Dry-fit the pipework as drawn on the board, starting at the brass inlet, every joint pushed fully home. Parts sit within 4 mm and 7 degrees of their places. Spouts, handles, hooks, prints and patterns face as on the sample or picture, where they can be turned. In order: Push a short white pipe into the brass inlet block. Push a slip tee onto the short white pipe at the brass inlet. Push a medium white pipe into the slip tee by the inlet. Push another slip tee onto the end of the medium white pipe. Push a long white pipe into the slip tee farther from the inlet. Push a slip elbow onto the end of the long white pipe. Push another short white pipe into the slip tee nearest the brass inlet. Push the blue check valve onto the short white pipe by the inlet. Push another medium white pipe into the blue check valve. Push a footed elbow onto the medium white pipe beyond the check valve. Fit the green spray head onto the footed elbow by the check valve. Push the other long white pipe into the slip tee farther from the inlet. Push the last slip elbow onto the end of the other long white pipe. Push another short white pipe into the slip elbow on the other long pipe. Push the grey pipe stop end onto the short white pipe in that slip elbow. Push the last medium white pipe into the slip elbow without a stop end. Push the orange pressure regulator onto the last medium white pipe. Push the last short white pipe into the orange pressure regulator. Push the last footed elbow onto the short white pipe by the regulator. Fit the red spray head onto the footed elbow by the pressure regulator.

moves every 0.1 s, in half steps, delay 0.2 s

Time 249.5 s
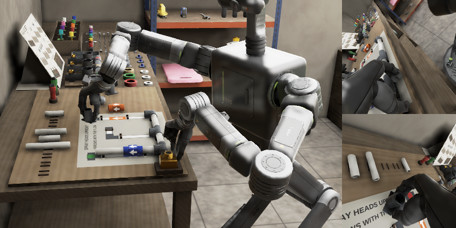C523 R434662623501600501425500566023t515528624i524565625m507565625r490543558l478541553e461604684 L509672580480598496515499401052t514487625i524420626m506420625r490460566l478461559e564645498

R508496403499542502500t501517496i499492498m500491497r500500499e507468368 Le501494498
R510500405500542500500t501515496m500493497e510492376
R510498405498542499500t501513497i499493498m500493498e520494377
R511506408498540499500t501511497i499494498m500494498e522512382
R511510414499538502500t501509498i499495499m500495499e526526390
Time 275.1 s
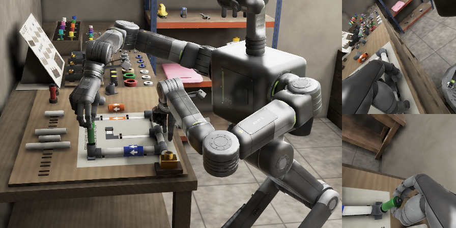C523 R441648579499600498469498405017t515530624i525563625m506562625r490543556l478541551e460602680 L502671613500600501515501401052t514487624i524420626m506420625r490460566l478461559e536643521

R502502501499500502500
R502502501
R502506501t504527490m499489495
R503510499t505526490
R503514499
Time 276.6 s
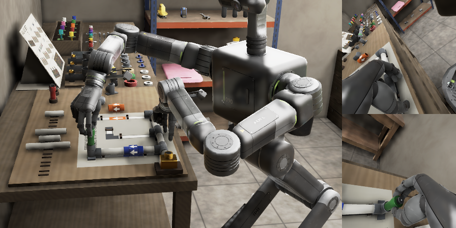C523 R441655579496600495469494405017t514530623i525563625m505561624r490543556l478541551e460606681 L503671613500600500515500401052t514487624i524420626m506420625r490460566l478461559e536643521

R502522501
R504508501t506540481m498482492
R504498501
R504492500t506537482i494480492m499483492
R504492500t505532485i493481493m502488494
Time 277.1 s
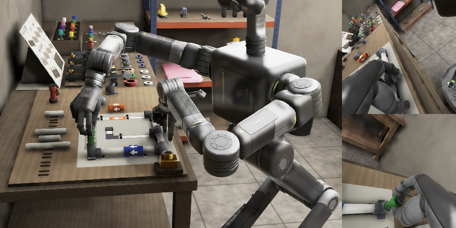C523 R440655579497600496469496405015t514531623i527563625m504560624r490543556l478541551e460605681 L502671613500600501515501401052t514487624i524420626m506420625r490460566l478461559e536643521

Rt503527489i494483494m503492496
Rt501521492i494485495m502494497
Rt501518494i496486495m502494497
Rt500517494m501494497
Ri495483494
Rt500511497i497490497m501496498
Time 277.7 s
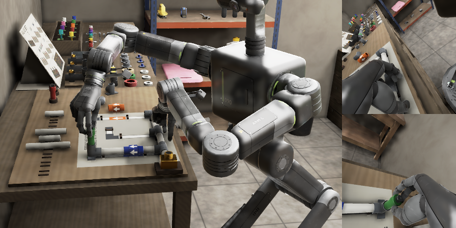C523 R440654579497600497469496405016t516532623i527566626m505560624r490543556l478541551e460605681 L502671613500600500515501401052t514487624i524420626m506420625r490460566l478461559e536643521

Rt500502500i499498500m500499500
Rt500499500i500501500m500501500
Ri500502500m500502500
Rt500499499m500503500
Rt500498499i500502499m500503500
Rt500493500i499506499m500509500r500499502l500499501
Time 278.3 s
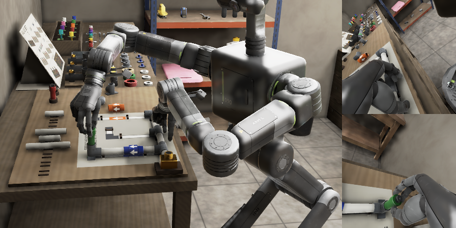C523 R441654579497600497469496405020t516530624i527568626m505561624r490543556l478541551e460605681 L502671613500600500515500401052t514487624i524420626m506420625r490460566l478461559e536643521

Rt500488501i498510500m501517501r500499504l500499503
Rt499484501i498512500m501518501
Rm501512501r500499506l501499505
Ri499504500r500500504
Rr500500503l500500503
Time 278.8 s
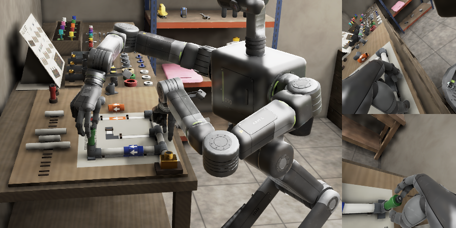C523 R441654579498600497469496405044t515518624i525578626m505577625r490542559l478540553e460605681 L502671613500600501515501401052t514487624i524420626m506420625r490460566l478461559e536643521

Rr500500502l500500502
Rl500500502
Rr500500502
Rr500499501
Rr500499501l501499501
Rr500499501
R503494499
R503488499
R497480501500498500500
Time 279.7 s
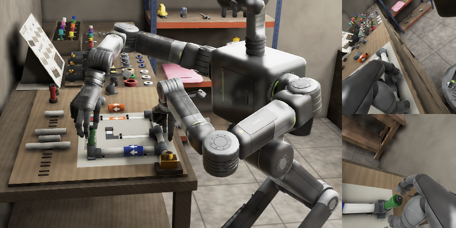C523 R441654579498600497469496405056t515511624i524582626m506582625r490540566l479539560e460605681 L502671613500600501515501401052t514487624i524420626m506420625r490460566l478461559e536643521

R488474504500494500500
R468482512500488500500
R442504519501478498500
R422528526503470499500
R413536527502468501500
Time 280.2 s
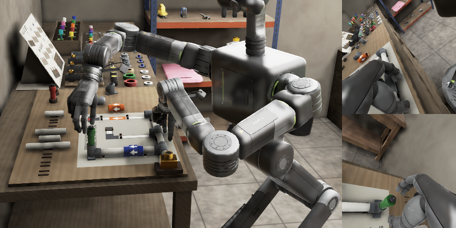C523 R437650580498600497473496404056t515511624i524582626m506582625r490540566l479539560e460605681 L502671613500600501515501401052t514487624i524420626m506420625r490460566l478461559e536643521

R410538529502466501500
R413538527502466501500e487530450
R421538524504470501500
R435534520504476501500
R453530517502482501500
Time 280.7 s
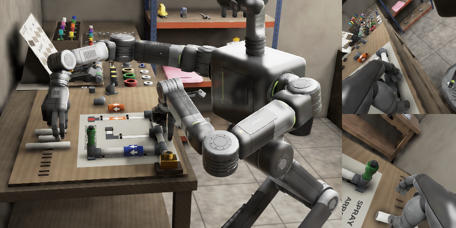C523 R415660587500600498501498400056t515511624i524582626m506582625r490540566l479539560e457614675 L502671613500600500515500401052t514487624i524420626m506420625r490460566l478461559e536643521

R473520509499488502500
R490512505
R499504502
hold
hold
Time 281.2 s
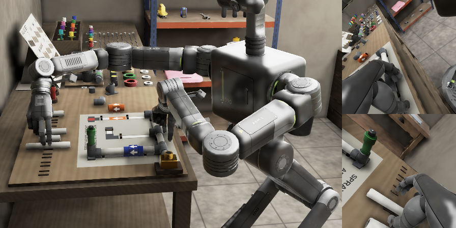C523 R404667591501600499516499401056t515511624i524582626m506582625r490540566l479539560e456619664 L502671613500600500515501401052t514487624i524420626m506420625r490460566l478461559e536643521

hold
R503504499502500501500t500505501i500495500m500496500
R503512499t500511501i500490500m500490500
R503522499502500501500t500512500i500488500m500488500
R503524499502502501500t500511500i500487500m500488500
R504520500t500511500i500488500m500488500
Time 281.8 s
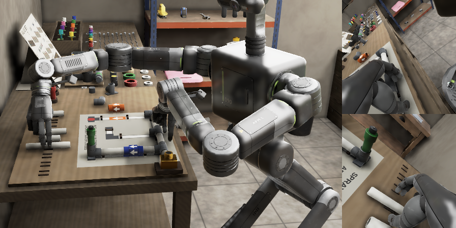C523 R404669591500600500516500401047t515516625i524578626m506578625r490540566l479539560e456619663 L502671613500600501515501401052t514487624i524420626m506420625r490460566l478461559e536643521

R504512501t500509500i500493500m500495500
R502504501t500504500i500496500m500495500
Rt501506498i499495499m500496499
Rt502522492i498486495m500489495r500500497l500500498
Rt504534484i497481492m499484492
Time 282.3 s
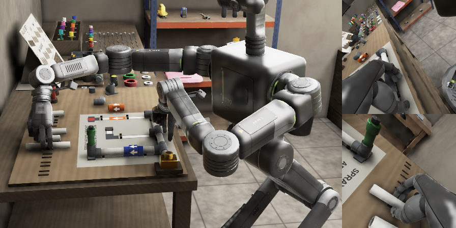C523 R404673591500600501515501401019t515530625i524563626m506564625r490540566l479539560e456621663 L502671613500600500515501401052t514487624i524420626m506420625r490460566l478461559e536643521

Rt503528488i497484494m499487494r500500497l501500497
R504498501t504526489m499486494r500500497l501501497
Rt504524491i497485495m500487495r500500497
Rt503522492i498487495m500488495r500500497l500500498
R504492501t503518494i499488496m500490496r500500497l500500498
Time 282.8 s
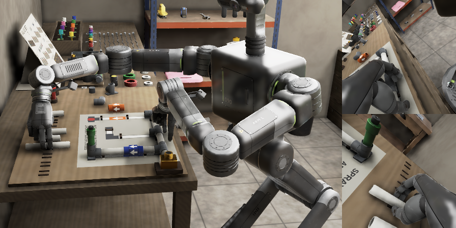C523 R404673591500600501515501401015t514532624i524561625m505562625r490540563l479539557e456622663 L502671613500600501515501401052t514487624i524420626m506420625r490460566l478461559e536643521

R506482502t502515496i499490497m500492497l500500498
R517466506t502512496i499492497m500493497r500501497l500501498
R534456511t502511497i498493498m500495498l500501498e502474539
R563458521t502509498i499495499
R588470533499500502500t502511497i499494498r499501499l500501499
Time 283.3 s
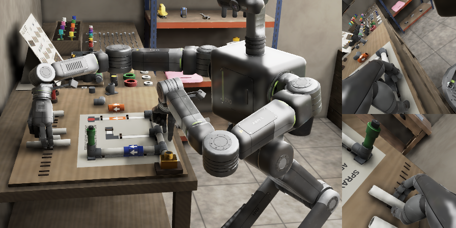C523 R405671592500600501515501401016t514531624i524561625m506562625r491540558l479540553e456620665 L502671613500600501515501401052t514487624i524420626m506420625r490460566l478461559e536643521

R602482540t502515495i499492497m500494497
R606490542t501514496m500494498r499501499l500501499e531492595
R609494541t501514496r500502499e531492582
R609496541t502519494i498490497m500492497
R609500541500500500500t502520494m500491496
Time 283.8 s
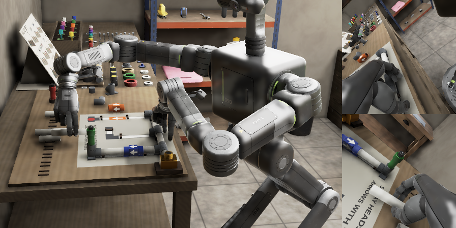C523 R426664600498600500515501401016t515530624i524561625m506562625r490541557l478541551e461616688 L502671613500600501515501401052t514487624i524420626m506420625r490460566l478461559e536643521

R606498542t502519494
R604502541500498500500t502517495
R599506537500498500500t502515495i498491497m499493497
R582512531t502513496i498492497m499494497
R564518524t502512497i499493498m499494498
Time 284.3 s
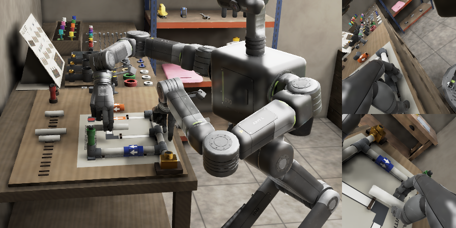C523 R453665611497600500515500401015t515531624i524561626m507562625r490543556l478542551e471617708 L502671613500600501515501401052t514487624i524420626m506420625r490460566l478461559e536643521

R538518512m500495498
R518514504t502515496i499492498m500494498
R506508500500500500500
Rt501513497i498493498m499495498
Rt501510497i499494498
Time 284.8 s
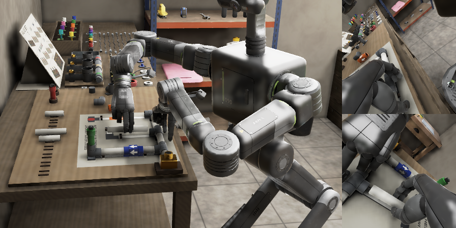C523 R467669616497600500515500401016t515530624i524561626m507562625r490543556l478542551e477619715 L502671613500600501515501401052t514487624i524420626m506420625r490460566l478461559e536643521

Rt501508498m500496498
Rt501506499i499496499m500498499
R503502499500502500500t501506499r500500501l500500501
R504506500t501508498
R506508502500502500500t501507498 L500498500
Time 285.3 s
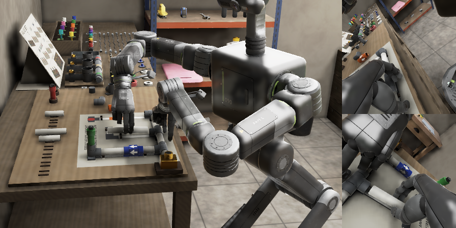C523 R467669616497600500515500401017t515529625i524561626m506562625r490543556l478542551e477619715 L502671613500600500515501401052t514487624i524420626m506420625r490460566l478461559e536643521

R506506502500502500500t501506498r500499501 L500498500498500499500
R506504500500502500500l501499501 L499498502
R504502500t501509498i500495498m500496499 L500498500
R506500500t502513496i499493497m500495498l501500500 L500498500
R511498500t502517495i499491497m500493497r500501499
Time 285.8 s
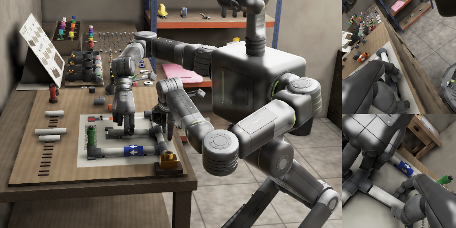C523 R467672616498600500513500401017t515529624i523561626m506562625r490542557l478541552e478619715 L502671613500600500515500401052t514487624i524420626m506420625r490460566l478461559e536643522

R513498500500502500500t502517495l500501499 L498498499
R511498500500504500500t502520494i498489497m499491497 L494498498
R512498502500504500500m499491496r499500499 L493498497
R512498502t503518494i498490496m500492496l500500499 L493498497
R513498500501502498500t504515496i499492497m500493497 L493498497
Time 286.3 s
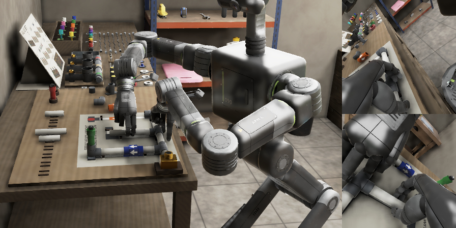C523 R469672616498600500511500401016t514531624i524560626m506562625r490543557l478542552e478619716 L501671613501600500515500401052t514487624i524420626m507420625r490460566l478461559e535643522

Rt504512497i499493498m500495498r500501499 Lm498500500
R504498500t504511497i499494498 L501498498
R500498500500498500500t505510497 L506498500m497500500
R500498500i500495498m500496498 Lm497500500
Rt504509498 L503498499
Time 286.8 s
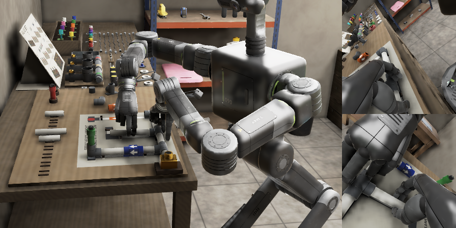C523 R469672617498600500510500400016t513530624i523560626m506562625r490543556l478542551e479619716 L501671613501600500514500401052t514487624i524420626m508420625r490460566l478461559e535643522

R503498499t503514496i499493498m500494498 Lm498500500
R503498499t504520494i498490497m500491497
Rt503516495i498492497m500493497
Rt501505499i500498499m500498499
Rt500499500i501501500m500501500 Lm500501500
Rt500498500i501502500m499502500
Rt501498500i500502500m500502500
Rt501498500i500503500m500503500
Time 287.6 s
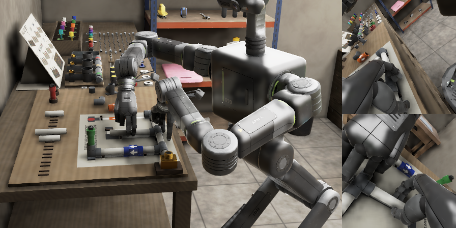C523 R469672617498600500510500401018t514529624i524562625m507563625r490543556l478542551e479619716 L501671613501600500515500401052t514487624i524420626m505420625r490460566l478461559e535643522

Rt501495500i500507500m500506500r500499501l500499501 Lm500500499
Rt500490500i500512500m500511500r500499502
Rt500492500r500498506l501498505 Lm501500500
Ri499506500r500499504l501499504
Rr500498506l501498504
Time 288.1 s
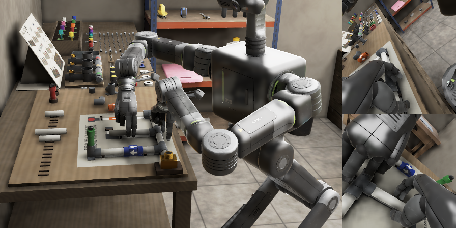C523 R469672617498600500511500401036t515521624i524572625m506572625r490542557l478541552e479619716 L501671613500600500515500401052t514487624i524420626m506420625r490460566l478461559e536643522

Rr500499505l501499504
Rl500500504
hold
Rr500500501
R503492499
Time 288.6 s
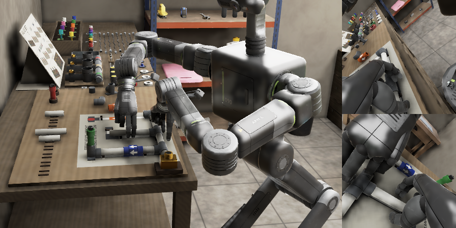C523 R469672617498600500510500401042t514518624i523575625m506575625r490540565l478539559e479619716 L501671613500600500515500401052t514487624i524420626m507420625r490460566l478461559e536643522

R500484500
R491470501501498496500
R475460504503498493500
R449464506503498486500e487484489
R426480509503496482500e481486478
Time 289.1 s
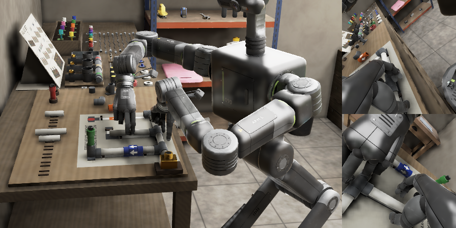C523 R468668617500600500511500401042t514518624i523575625m506575625r490540566l478539559e479619716 L501671613500600500515500401052t514487624i524420626m507420625r490460566l478461559e536643522

R413492510502496477500e473492469
R417506512502496477500e471502464
R434520510502496484500
R459534506502498490500
R482530502
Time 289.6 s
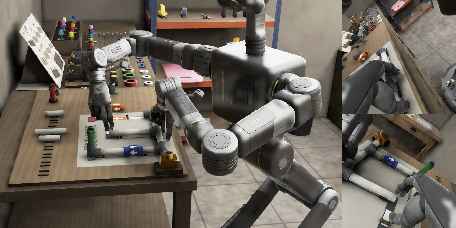C523 R449665620517598502514500401042t514518624i523575625m506575625r490540566l478539559e473617710 L501671613500600500515500401052t514487624i524420626m507420625r490460566l478461559e536642522

R497518501
R502506501
Lm499500500
R503498499
hold
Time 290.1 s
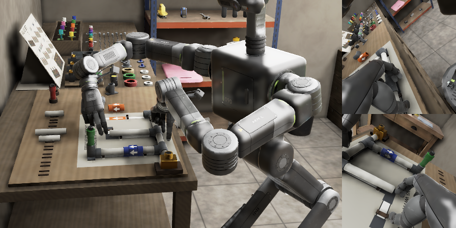C523 R445671621520598503515500401042t514518624i523575625m506575625r490540566l478539559e471619707 L501671613500600500515500401052t514487624i524420626m506420625r490460566l478461559e536642522

hold
R507498498501500498500
R511498500 L498498499m501500500
R521500501 L488498498
R528500504 L479498494
R528500504 L481498495m499500500
R527502502 L485498494m498500500
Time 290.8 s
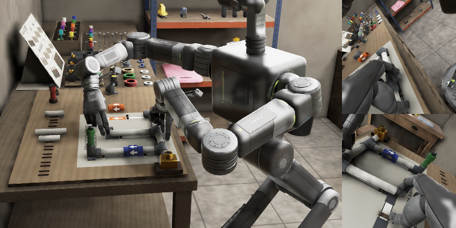C523 R447672621521598503514500401042t514518624i522575625m506575625r490540566l478539559e471619707 L500671613501600500514500401052t514487624i524420626m508420625r490460566l478461559e536642522

R525502501i504500500 L485500494
R527504502 L486500493m496500501
R529504502i505499500 Lm494500501
R532506501i506499500
R532506501i507498500 Lm493501500
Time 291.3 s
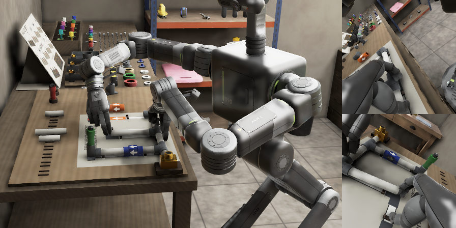C523 R450671621520598502512499401043t514518624i520577625m506575625r490540566l478539559e473619710 L499671613502600500512500401052t514487624i524420626m512419625r490460566l478461559e535642523

R532506501 L488500493m492501500
R532506501i507497501 L482500491m491502500
R533506504i507497501 L478500492
Ri508496501 Lm491503500
R528508504 Lm490504500
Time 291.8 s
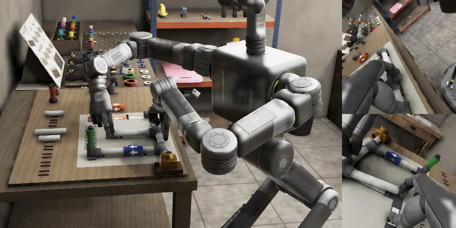C523 R452672620520598501511499401043t514518624i520577625m506575625r490540566l478539559e474619711 L499671612502600500511500401053t514487624i524419626m511418625r490460566l478461559e535642523

hold
Ri509496500 Lm489505500
hold
R527508502503488497500t501500500i509496499 Lm489506499
R516506502 L490502492m488506499
R503506499i509497499 L505504493
R491504497 L515504495m488507499
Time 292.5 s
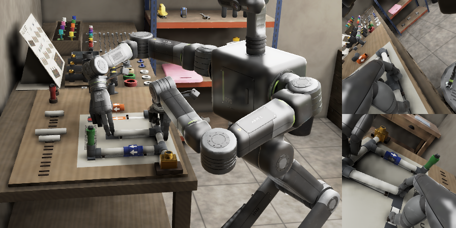C523 R452672621520598501510499400042t515518624i522575626m506575625r490540566l478539559e474619711 L499671613502600500510500401053t514487624i524419626m510418626r490460566l478461559e535642523

R485502494t499500500i506500500 L519502494
R487500495i505501500 L517500496m495507499
R493498495i502502501 L511498500
R497496497i497503501 Lm502500500
Ri494503501 Lm504497500
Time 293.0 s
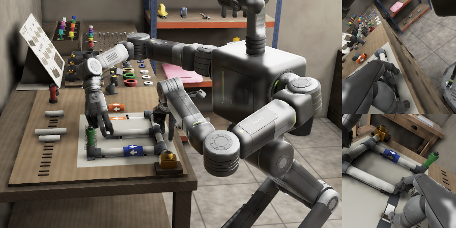C523 R448673620522598503514500401041t516518624i531572625m506575625r490540566l478539559e471619707 L503671613500600500514500401050t514487624i524419626m497424625r490460566l478461559e537643521

Rt496501500 L504498500m507495501
Ri496501500 Lm506496501
Rt495501500
R500492500t494501500 L503496499m503499500
R500486500i499500500 L503490499
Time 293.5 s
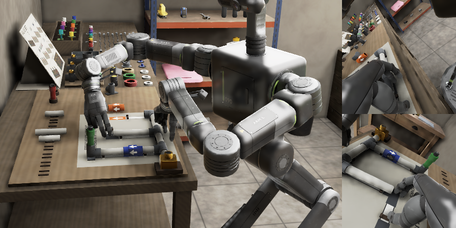C523 R448673620521598504515500401043t518518625i525575626m506575625r490540566l478539559e471619707 L504671613500600500515500401051t514487624i524419626m503421625r490460566l478461559e537643521

R500472500t494501500 L502482501
R500462500 L502474501
R503456499t502500500 L503470499
R504456500 L503472499
R504466500e500486500 L503478499
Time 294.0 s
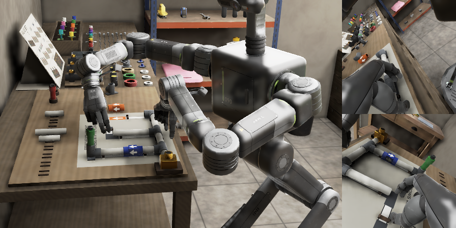C523 R447668620521598503515500401042t512519625i524576626m506575625r490540566l478539559e471618707 L504668613500600500515500401052t514487624i524419626m506420625r490460566l478461559e536641521

R503480499 L503486499
R503490499
L502496501
hold
hold
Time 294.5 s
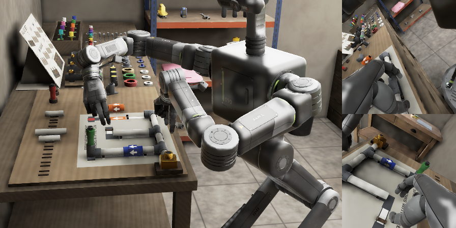C523 R448661620521598504515500401042t514519625i524576626m506575625r490540566l478539559e471616707 L504664613500600500515500401052t514487624i524419626m506420625r490460566l478461559e535639521

hold
B497494500
B491482500
R500498504 B484469501
B479458501
B475450501
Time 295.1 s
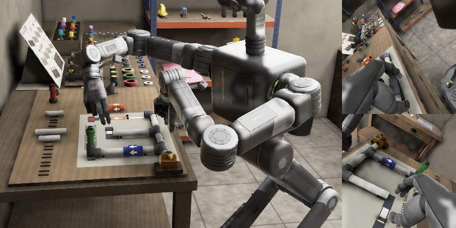C523 R447661622521598504515501401042t514519625i524576626m506575625r490540566l478539559e471616710 L503664614500600500515500401052t514487624i524419626m506420625r490460566l478461559e534639525

B472445500
B471444501
B473447501
B476452501
B480461501
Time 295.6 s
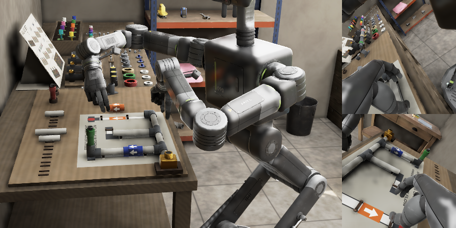C523 R443661652521598503515500401042t514519625i524576626m506575625r490540566l478539559e467616738 L500664645500600499515499401052t514487624i524419626m506420625r490460566l478461559e531639553

B486472500
B492485500
hold
hold
hold
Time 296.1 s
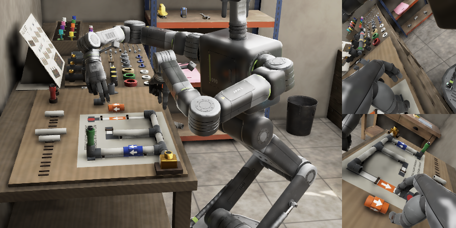C523 R441661672521598503516500401042t514519625i524576626m506575625r490540566l478539559e464616758 L497664665500600499515499401052t514487624i524419626m506420625r490460566l478461559e529639572

hold
hold
hold
hold
hold
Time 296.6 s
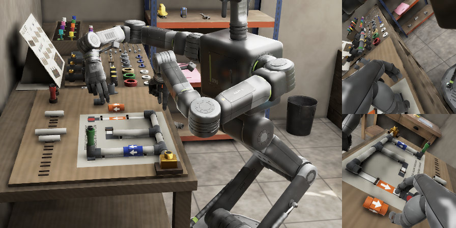C523 R441661671521598504516500401042t514519625i524576626m506575625r490540566l478539559e464616758 L497664664500600500516500401052t514487624i524419626m506420625r490460566l478461559e529639573

hold
hold
R501498503499498502500t501497500i500502500m500502500 L503498493
R500498506499494502500t501492500i500507500m500508500 L504498482
R499498515499484504500t500487500i500513500m500513500 L506498460
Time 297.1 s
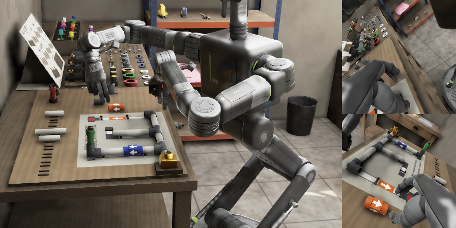C523 R441661671521598504516500401042t514519625i524576626m506575625r490540566l478539559e464616758 L497664664500600500516500401052t514487624i524419626m506420625r490460566l478461559e529639573

R496500522499476508500t500489500 L509498437
R493502531498466510500 L511500412
R490502539496460511500 L513500396
R488502545494454511500 L514500383
R487504546493454512500 L514502382
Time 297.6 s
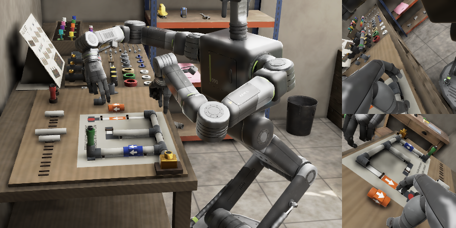C523 R439662676515599506532500405067t515506625i524588626m506588625r490540566l478539559e464617758 L498664652500600500516500401052t514487624i524419626m506420625r490460566l478461559e536640564

R488506545493454512500 L514504383
R488508543494458511500 L513508392
R490510537493462508500 L511520412500502500500
R491510529493470506500 L508530439
R496510518496482505500 L506528468
